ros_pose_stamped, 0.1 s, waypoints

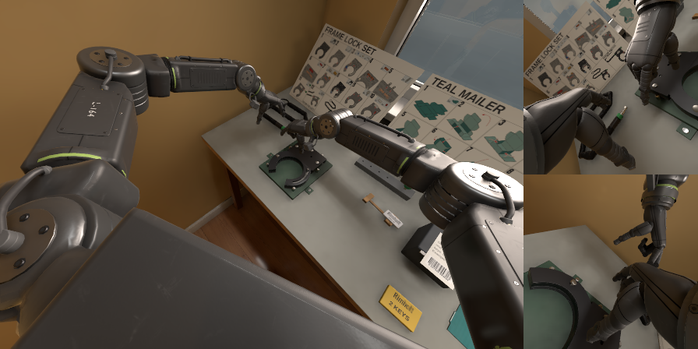R 584 118 854, 5 11 -99, 42 90 12, 59, tips 13 -9 103, 13 89 104, 5 37 63, -8 34 55, -18 32 50. L 633 221 891, 0 0 -100, -76 65 0, 81, tips 13 11 103, 20 -89 104, 6 -90 105, -9 -33 55, -18 -33 50. Base. Camera 119 30 1367, 49 22 -84, 40 -91 0
right_pose: {position: {x: 0.5838, y: 0.1185, z: 0.8540}, orientation: {x: 0.218, y: 0.974, z: 0.060, w: 0.013}}
right_gripper: {position: 0.0594}
right_thumb: {thumb_x: 0.0130, thumb_y: -0.0094, thumb_z: 0.1032}
right_index: {index_x: 0.0131, index_y: 0.0886, index_z: 0.1035}
right_middle: {middle_x: 0.0051, middle_y: 0.0366, middle_z: 0.0627}
right_ring: {ring_x: -0.0082, ring_y: 0.0339, ring_z: 0.0553}
right_little: {little_x: -0.0183, little_y: 0.0322, little_z: 0.0504}
left_pose: {position: {x: 0.6328, y: 0.2211, z: 0.8915}, orientation: {x: 0.421, y: -0.907, z: 0.000, w: 0.000}}
left_gripper: {position: 0.0806}
left_thumb: {thumb_x: 0.0131, thumb_y: 0.0109, thumb_z: 0.1029}
left_index: {index_x: 0.0199, index_y: -0.0893, index_z: 0.1041}
left_middle: {middle_x: 0.0057, middle_y: -0.0900, middle_z: 0.1055}
left_ring: {ring_x: -0.0087, ring_y: -0.0334, ring_z: 0.0554}
left_little: {little_x: -0.0180, little_y: -0.0326, little_z: 0.0497}
base: {forward: 0.0000, left: 0.0000, turn_left: 0.000}

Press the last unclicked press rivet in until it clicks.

right_pose: {position: {x: 0.5800, y: 0.1210, z: 0.8596}, orientation: {x: 0.192, y: 0.980, z: 0.056, w: 0.006}}
right_gripper: {position: 0.0404}
right_thumb: {thumb_x: 0.0129, thumb_y: 0.0055, thumb_z: 0.1047}
right_index: {index_x: 0.0127, index_y: 0.0769, index_z: 0.1055}
right_middle: {middle_x: 0.0053, middle_y: 0.0366, middle_z: 0.0635}
right_ring: {ring_x: -0.0084, ring_y: 0.0333, ring_z: 0.0552}
right_little: {little_x: -0.0191, little_y: 0.0323, little_z: 0.0503}
left_pose: {position: {x: 0.6326, y: 0.2211, z: 0.8916}, orientation: {x: 0.423, y: -0.906, z: -0.001, w: 0.000}}
left_thumb: {thumb_x: 0.0122, thumb_y: 0.0111, thumb_z: 0.1028}
left_index: {index_x: 0.0199, index_y: -0.0895, index_z: 0.1041}
left_middle: {middle_x: 0.0056, middle_y: -0.0898, middle_z: 0.1047}
left_ring: {ring_x: -0.0088, ring_y: -0.0333, ring_z: 0.0553}
left_little: {little_x: -0.0177, little_y: -0.0327, little_z: 0.0497}
base: {forward: 0.0001, left: 0.0001, turn_left: 0.000}
